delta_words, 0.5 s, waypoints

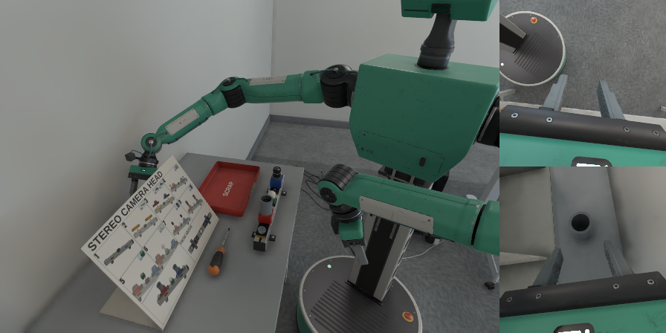R -393 645 791, -15 77 -62, -97 0 23, 62. L 277 560 482, 40 91 -12, -28 0 -96, 45. Base. Camera 744, 0 54 84, 100 1 0

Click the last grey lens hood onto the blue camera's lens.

R left 8 down 9 near 26 tipaway 0 L right 1 away 1 tipaway 0 B500500500
